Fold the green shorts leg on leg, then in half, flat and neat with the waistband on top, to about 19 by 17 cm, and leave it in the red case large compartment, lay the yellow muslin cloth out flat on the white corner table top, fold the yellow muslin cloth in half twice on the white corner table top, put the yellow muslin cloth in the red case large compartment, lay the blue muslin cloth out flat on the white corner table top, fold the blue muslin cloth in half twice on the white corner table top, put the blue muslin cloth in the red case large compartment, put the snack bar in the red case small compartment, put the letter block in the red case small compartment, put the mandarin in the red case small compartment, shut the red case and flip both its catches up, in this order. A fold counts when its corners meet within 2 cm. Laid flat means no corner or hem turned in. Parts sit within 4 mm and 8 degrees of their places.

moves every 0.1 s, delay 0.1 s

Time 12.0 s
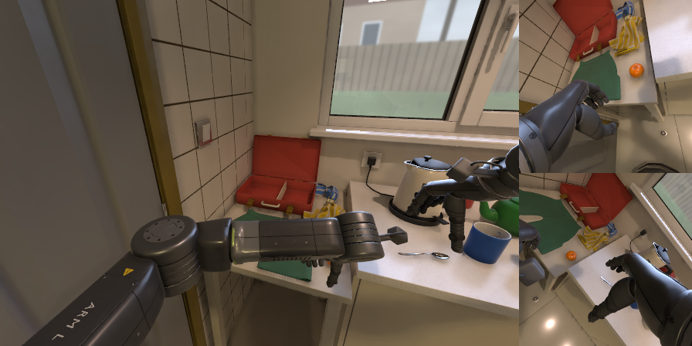C523 R592571342500600500492500600096t515488623i521606624m504606625r487607622l472604602e630564264 L540607345501600499519499402045t515483624i521423625m504423625r488423622l472421609e465562312 E506521

B514484545
B517480554
B519477562
B521476569
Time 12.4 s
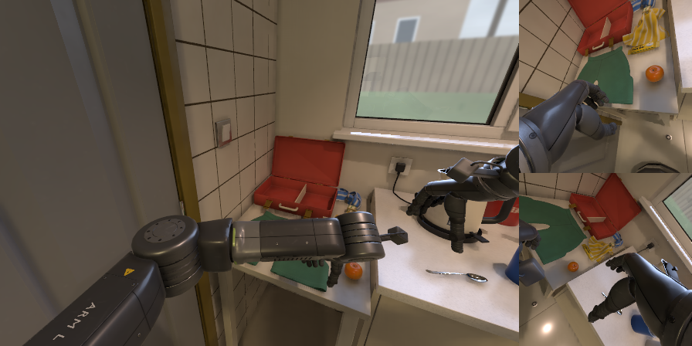C523 R588571350500600500489500599096t515488623i521606624m504606625r487607622l472604602e628564275 L536608351501600499521499402045t515483624i521423625m504423625r488423622l472421609e461562316 E506521

B523475574
B525473577
B525472578
B524473577
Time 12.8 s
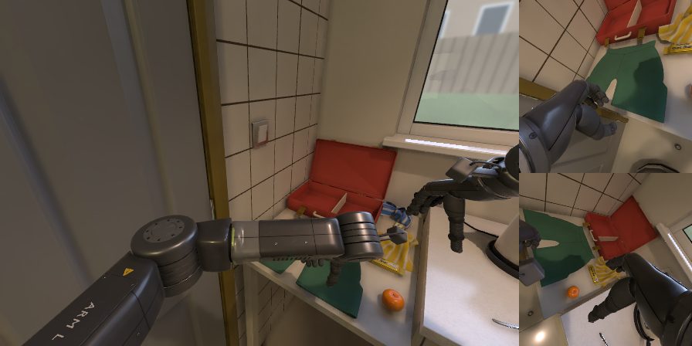C524 R587573349500600500488500599096t515488623i521606624m504606625r487607622l472604602e628566275 L535610350501600499522499402045t515483624i521423625m504423625r488423622l472421609e460564314 E506521

B523474574
B522475570
B520477563
B516481554
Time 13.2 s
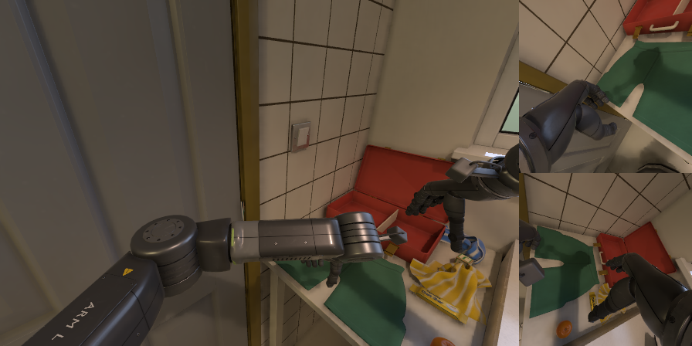C524 R586571350500600500487500599096t515488623i521606624m504606625r487607622l472604602e627563272 L533607350501600499523499403045t515483624i521423625m504423625r488423622l472421609e460562314 E506521

B513484545
B510488534
B507492522
B503496510
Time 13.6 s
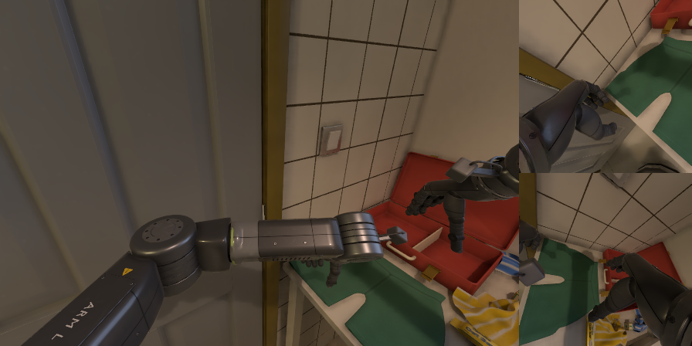C524 R590571344500600500492500600096t515488623i521606624m504606625r487607622l472604602e627563265 L537607347501600499519499402045t515483624i521423625m504423625r488423622l472421609e462562314 E506521

hold
hold
L499499499
hold
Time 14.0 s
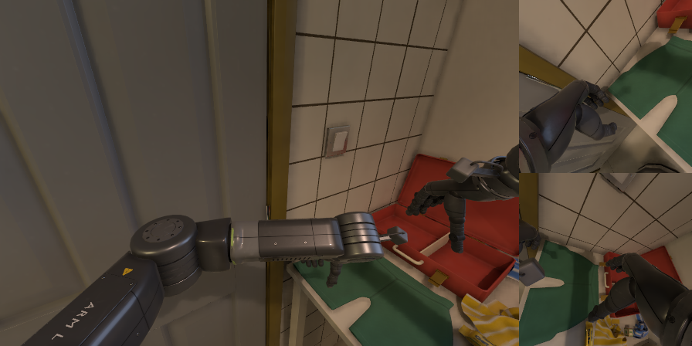C524 R591574340500600500495500600096t515488623i521606624m504606625r487607622l472604602e626567258 L539610344501600499515499401045t515483624i521423625m504423625r488423622l472421609e463565314 E506521

hold
hold
hold
hold
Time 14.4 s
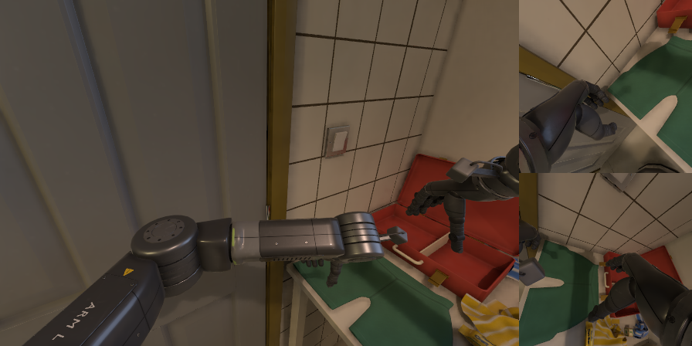C524 R591571343500600500494500600096t515488623i521606624m504606625r487607622l472604602e627564261 L539608346501600499517499401045t515483624i521423625m504423625r488423622l472421609e463562314 E506521

E495503
E474516
E442536
E410555
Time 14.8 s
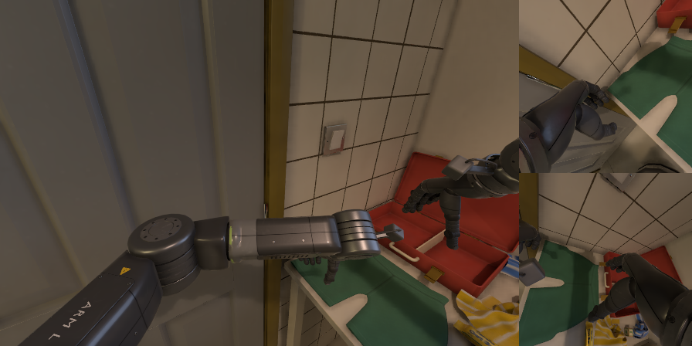C524 R590571344500600500492500600096t515488623i521606624m504606625r487607622l472604602e627563263 L538607347501600499518499402045t515483624i521423625m504423625r488423622l472421609e463562314 E503523

R499499499 E390567
E390568
E409556
E443535
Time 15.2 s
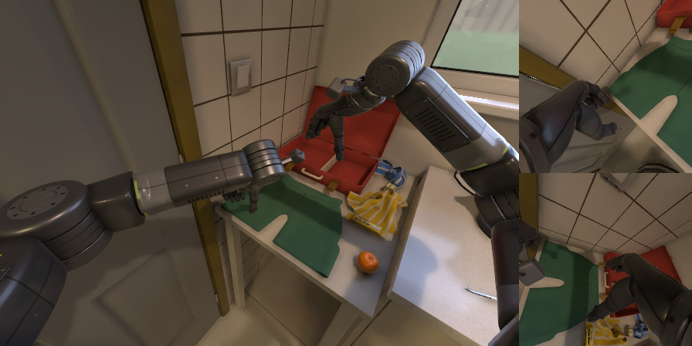C537 R540565369500600500457500590096t515488623i521606624m504606625r487607622l472604602e603558307 L490602353501600499552499415045t515483624i521423625m504423625r488423622l472421609e431556295 E478539

hold
hold
hold
hold
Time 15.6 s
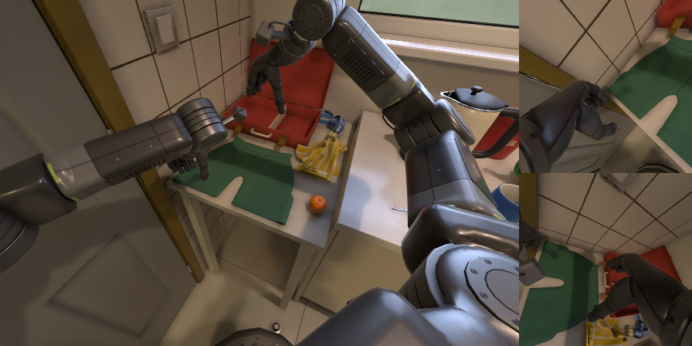C546 R510563381500600500436500577096t515488623i521606624m504606625r487607622l472604602e587556337 L465600353501600500572499430045t515483624i521423625m504423625r488423622l472421609e423554282 E470543

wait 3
Rr500499500
Ri501500500m501500500r500480501l501492504
Ri502500500r501448487l503463506
Ri502500500m502500500r502439457l507440486
Rr502461448l506449460
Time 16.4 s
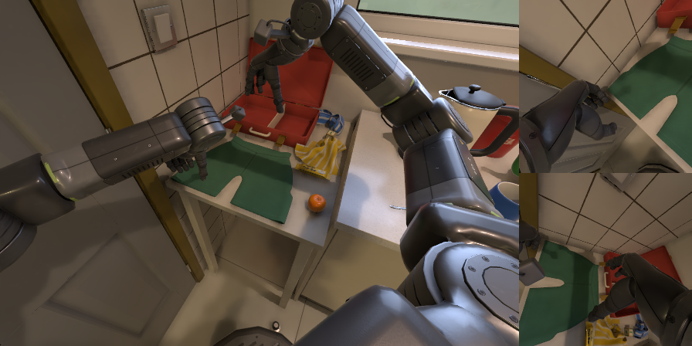C546 R509563381500600500435500576096t515488623i523605624m505606625r488565615l473577609e586556337 L465600353501600500572499431045t515483624i521423625m504423625r488423622l472421609e423554282 E470544

Rr502488463l507477456
Rr501499489l501497473
Rr500500498l500500490
Rr500500498l500501497
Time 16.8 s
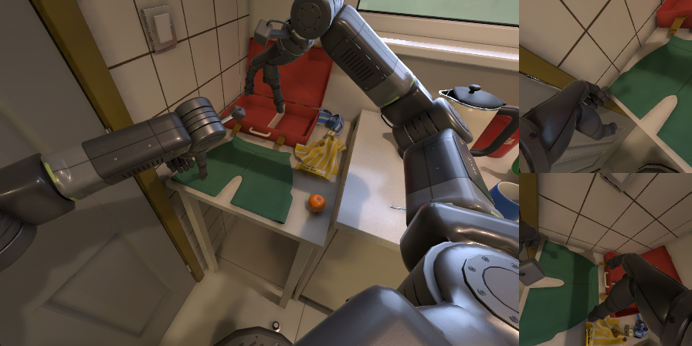C546 R509563381500600500435500576096t515488623i523606624m506606625r490540569l479539562e586556337 L465600353501600500572499431045t515483624i521423625m504423625r488423622l472421609e423554282 E470544

Rr500501497l500500498 Lt500504501i500496501m500498501r500501500
Rr500500498 Lt500512502i501487502m500491502r500514494l501507500
Rr500500499 Lt500521500i502478500m501481501r501533476l505527492
Lt500523498i502479498m502476499r502534457l507540470
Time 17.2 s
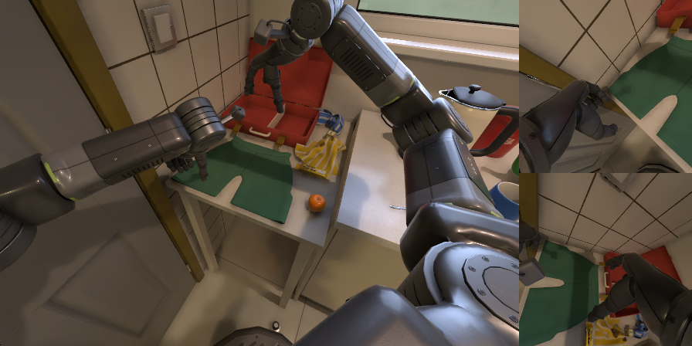C546 R509563381500600500435500576096t515488623i523606624m506606625r490540567l479539560e586556337 L465600353501600500572499431062t515492626i522413627m504417627r488433617l473426609e423554282 E470544

Lt500517497i502486497m502481498r500518455l505529456
Lr501505475l501511464
Lr501499490l500499484
Li500497499m500499500r500499496l501500497
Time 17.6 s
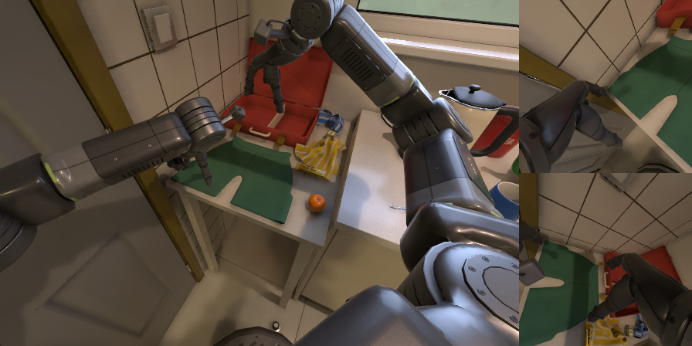C546 R509563381500600500435500576096t515488623i523606624m506606625r490540567l479539559e586556337 L465600353501600500572499431096t515512623i524397625m506394625r490461570l478462563e423554282 E470544

Lr500499497l501500498
hold
hold
Ll500500499
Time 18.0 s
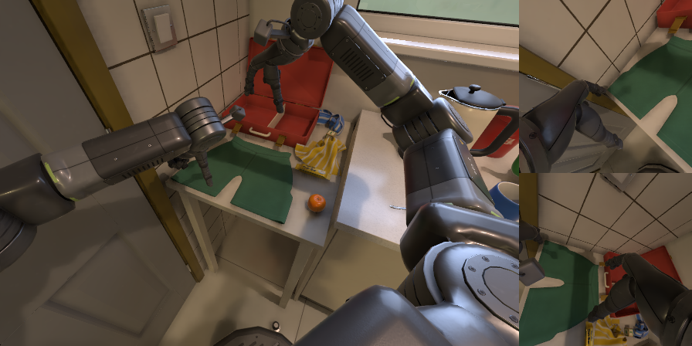C546 R509563381500600500435500576096t515488623i523606624m506606625r490540567l479539559e586556337 L465600353501600500572499431096t515512623i524395624m506394625r490460566l479462560e423554282 E470544

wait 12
Rt500502500i500495501m500498500 Lt500494501i500502500m500502500
R499499500t500507501i500490501m500493500 L499500500t500487502i500508501m500508500
R499500502t500512501i501486501m500488500 L498501502500499500500t500484501i500512500m500512500
R498502503t500514501i501488500m500488500 L497502503t500486500m500512500
R498502503t500511500i500489500m500488500 L497502503500499500500t500489500i500504498m500512500
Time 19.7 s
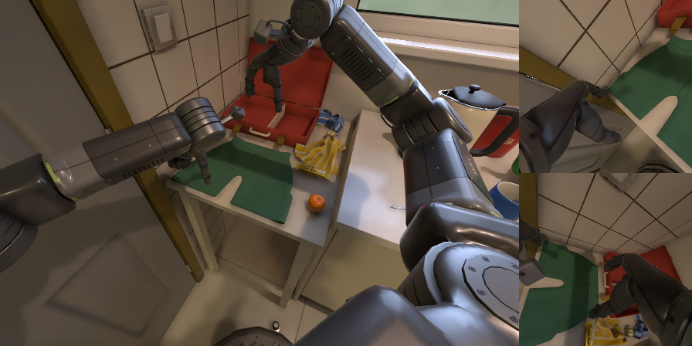C546 R509563382500600500435500576082t515498624i524592626m506597625r490540567l479539559e586556338 L464600354501600500573499431076t515497625i523407627m506404625r490460566l479462560e423554282 E470544

R498502503500499500500t500509500i500489500m500488500 L497502503t500488500i500506499m500512500
R498501503t500510500i500489500m500488500 L497502503500499500500t500485500i500511500m500512500
R498502503t500512500i500488500m500488500 L497502503t500488500i500512500m500512500
R498501503t500511500i500495500m500488500 L497502504501498500500t500497500i500512500m500512500
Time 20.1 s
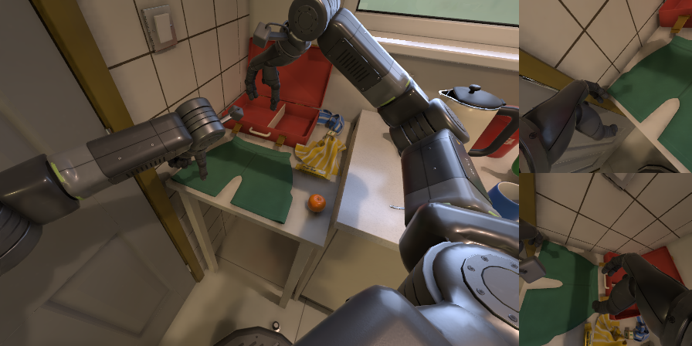C546 R508565384500600499435500576053t515511624i524578626m506581625r490540567l479539559e585557338 L463602355501600499573499432048t515481624i523417625m506419625r490460566l479462560e424555283 E470544

R499502503t500510500i500494500m500495500 L498502504t500499500i500511500m500505500
R499501503t500503500m500495500 L498502503t500498500i500505500m500504500
R498502503t500503500 L498502503500499500500t500501500i500499500m500501500
R498502502500499500500t500503499i500497499m500497499r500500499 L497502503t500492499i500503500m500506499r500500499l500499498
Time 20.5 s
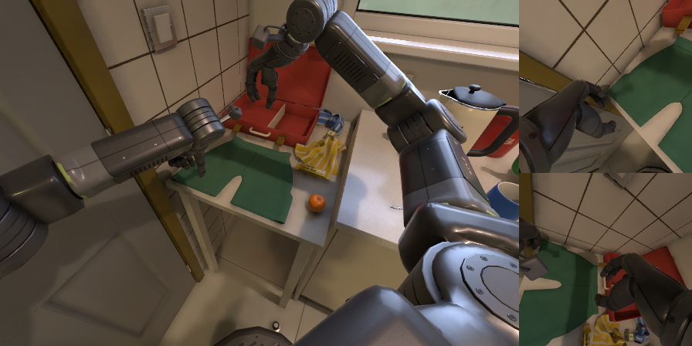C546 R508566385500600500435500576035t515521625i524570626m506572625r490540567l479539559e584557338 L462603357501600500575499433035t515478624i523428625m506428625r490460566l479462560e425556283 E470544

R498502502t501510498i499495499m500495499r500500497l500500498 L497503503500499500500t500499500i500502500m500501500r501500500l500499499
R498502503t500501500i500499500m500499500r500500499l499500500 L497502503500499500500t500492498i500504499m500503499r500500499l500500499
R498502504i500503501m500501501r500500501l500500501 L497502503t500502500i501500500m500498500r500500501l500500501
R498502503 L497502503500498500500
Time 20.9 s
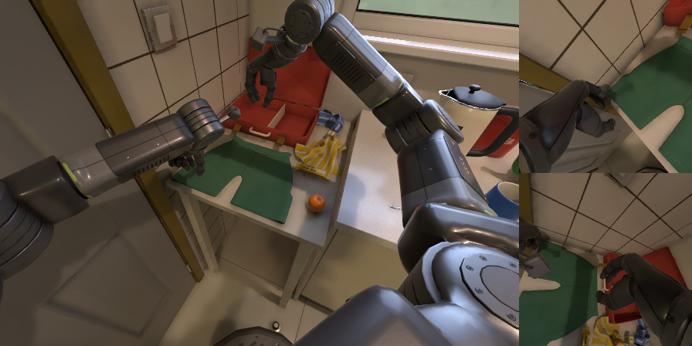C546 R507567387500600499434500575027t516526624i523568625m506568625r490540565l478539559e583558338 L461604359501600500576499434026t515473623i523431625m506431624r490460566l478461559e426557283 E470544

R498502503501499500500i500502500 L497502503i500499501m500498501
R498502503m500501500 L498502503
R498502503 L498502503501499501500l501500500
R497502503 L497502503
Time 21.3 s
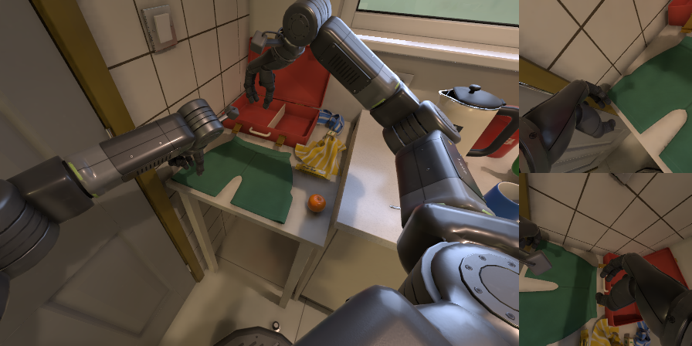C546 R506569389500600500433500575032t515524624i524570625m506570626r490540566l479539560e583558339 L461606361501600499577499436032t515476624i524430626m506429625r490460567l478461560e428557284 E470544

R498502503 L497502503500499500500
R498502503500499500500 L497502502500499500500
R498502503 L497502502500498500500
R498502503 L497502503
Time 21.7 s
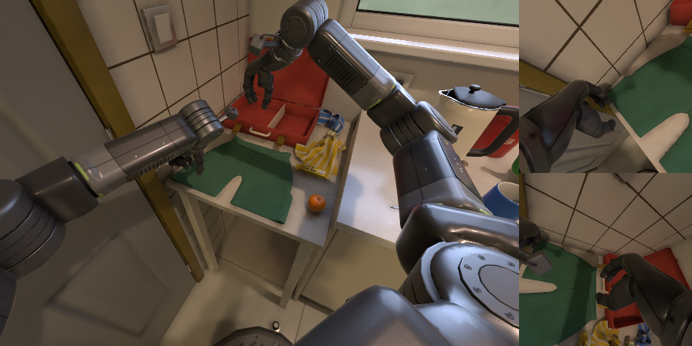C546 R505570391500600500433500574032t515524624i524570625m506570626r490540566l479539560e581559339 L459607363500600500578500437032t515476624i524430626m506429625r490460567l479461560e429558284 E470544

R498502503 L498502503
R498502503 L498502502501499500500
R497502503 L498502502
R497502503500499500500 L497501502500499500500
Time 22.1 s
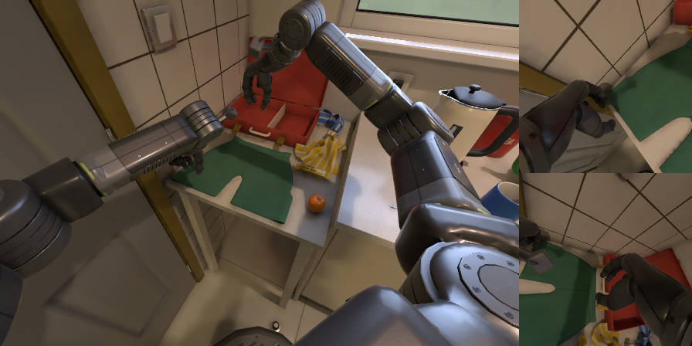C546 R505572393499600500433500574032t515524624i524570625m506570626r490540566l479539560e580559339 L459608364500600500579500438032t515476624i524430626m506429625r490460567l479461560e430559285 E470544

R498502503 L497501502500498500500
R498502503 L497501502
R498502503 L497502502
R498503503 L497502502500499500500
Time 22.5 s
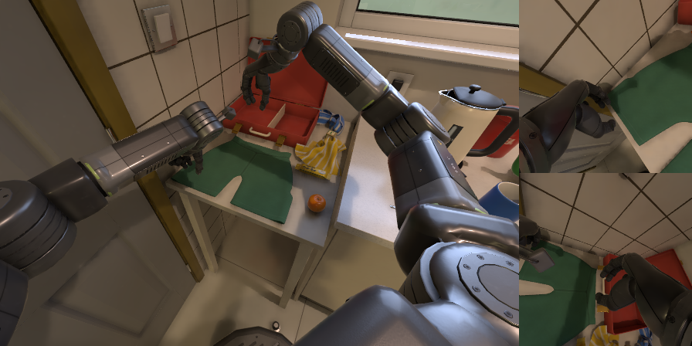C546 R504573395500600499432500573032t515524624i524570625m506570626r490540566l479539560e579560340 L458610366500600500580500440032t515476624i524430626m506429625r490460567l479461560e432559285 E470544

R498503503 L498502502
R498502503500499499500 L498501502500499500500
R497502502 L498501502501499500500
R497502502 L497501501501498500500
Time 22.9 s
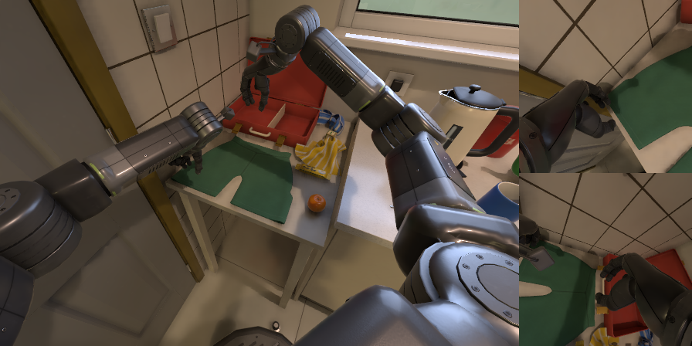C546 R503575397500600499432501573032t515524624i524570625m506570626r490540566l479539560e578560340 L457611367500600500581499441032t515476624i524430626m506429625r490460567l479461560e433560285 E470544

R497503502 L497502501
R498502503501499500500 L497502501500499500500
R498502503 L498502501500499500500
R498502503 L497501501
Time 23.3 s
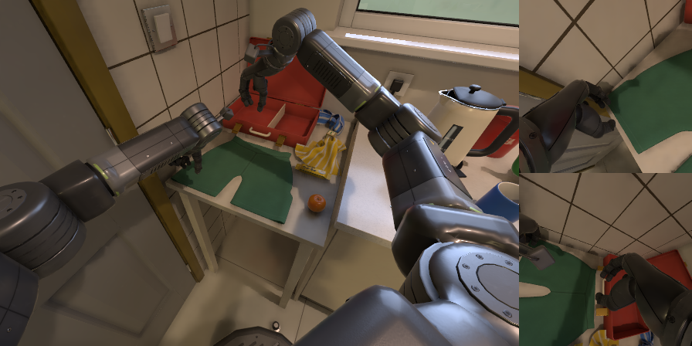C546 R502576398500600500431500572032t515524624i524570625m506570626r490540566l479539560e577561340 L456612368500600500582500443032t515476624i524430626m506429625r490460567l479461560e434560285 E470544

R497503503 L498501501500499500500
R497503503 L497501501
R498503503 L498501500500499500500
R498502502500499500500 L498501500
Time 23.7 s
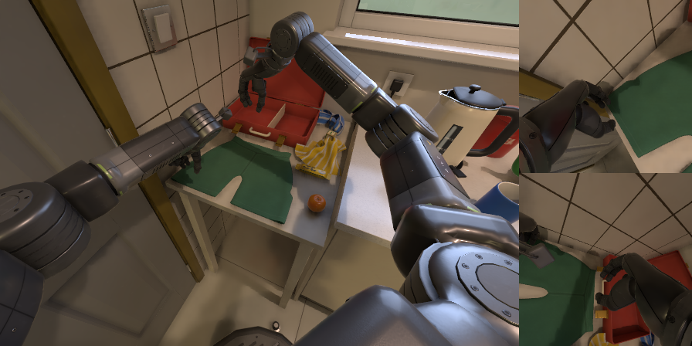C546 R501578400500600500431500572032t515524624i524570625m506570626r490540566l479539560e575561341 L455613369500600500583500444032t515476624i524430626m506429625r490460567l479461560e435561286 E470544

R498502502 L498502500
R497502502 L497502500
R498502503 L497501500500499500500
R497502503 L497501501
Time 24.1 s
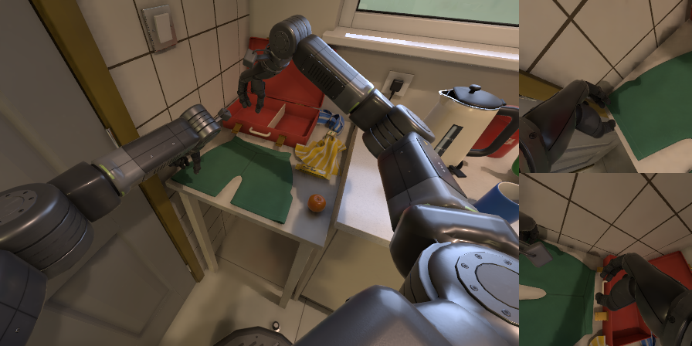C546 R501580401500600500430500572032t515524624i524570625m506570626r490540566l479539560e574562341 L454614370500600500583500444032t515476624i524430626m506429625r490460567l479461560e436561286 E470544

R497503503 L498501501
R497503502500499500500 L498501500
R498503502 L498501500
R498502502 L497501500
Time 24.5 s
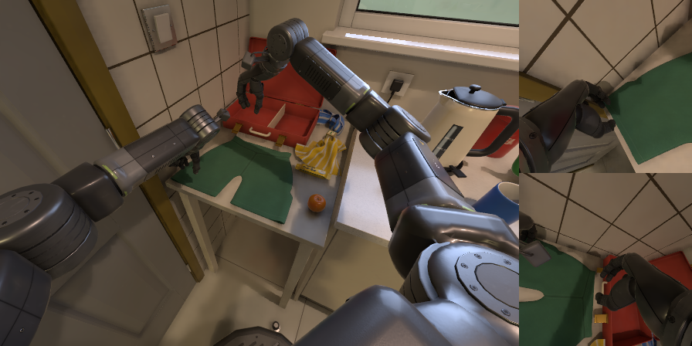C546 R500581403500600499430501571032t515524624i524570625m506570626r490540566l479539560e573562341 L453615371500600500583500445032t515476624i524430626m506429625r490460567l479461560e437562286 E470544

R498503503 L497501500
R497503503 L498501500
R497503502501499500500 L498501500
R497502502 L498501500501499500500
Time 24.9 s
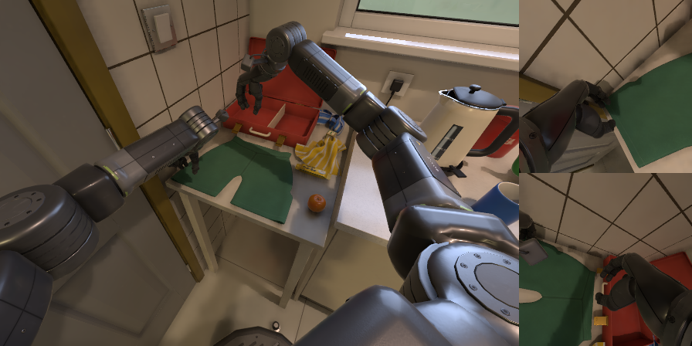C546 R499583405500600500429500571032t515524624i524570625m506570626r490540566l479539560e571563342 L452616371500600500583500445032t515476624i524430626m506429625r490460567l479461560e437562286 E470544

R498503502 L498501500
R497503502 L498501500
R497503502500499500500 L498501500
R497502502 L498501500
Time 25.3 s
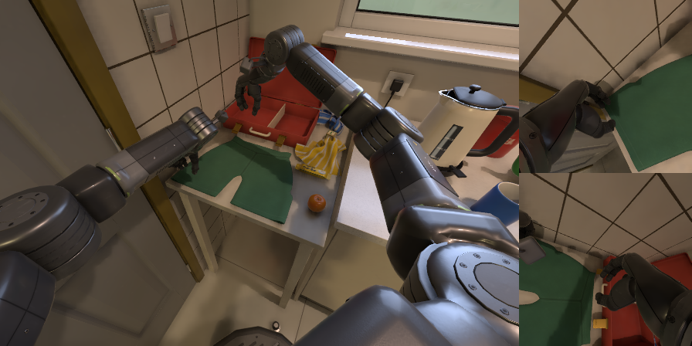C546 R498585406500600500429500570032t515524624i524570625m506570626r490540566l479539560e570563342 L452617372500600500584500446032t515476624i524430626m506429625r490460567l479461560e438563286 E470544

R498502502 L498501500
R498503502 L498501500
R497503502 L498501500
R497503502500499500500 L498501500
